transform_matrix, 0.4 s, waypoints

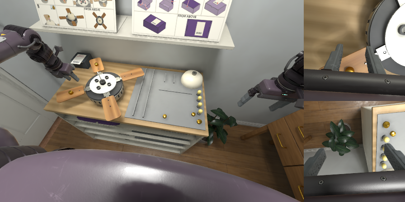R 434 -356 1092, 0 0 -100, 0 100 0, 110. L 516 556 989, 21 1 -98, 3 -100 0, 42. Base. Head 10 57. Camera 125 13 1495, 53 10 -84, 18 -98 0
right matrix: -1.000 -0.001 -0.002 0.434 -0.001 1.000 -0.002 -0.356 0.002 -0.002 -1.000 1.092; gripper: 0.110
left matrix: 0.977 0.031 0.213 0.516 0.030 -1.000 0.008 0.556 0.213 -0.001 -0.977 0.989; gripper: 0.042
base: 0.000 0.000 0.000
head: 0.180 0.994

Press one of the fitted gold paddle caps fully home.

right matrix: -1.000 -0.001 -0.001 0.434 -0.001 1.000 -0.002 -0.357 0.001 -0.002 -1.000 1.092
left matrix: 0.741 -0.020 0.671 0.632 -0.017 -1.000 -0.012 0.531 0.671 -0.002 -0.742 0.986
base: 0.000 0.000 -0.001
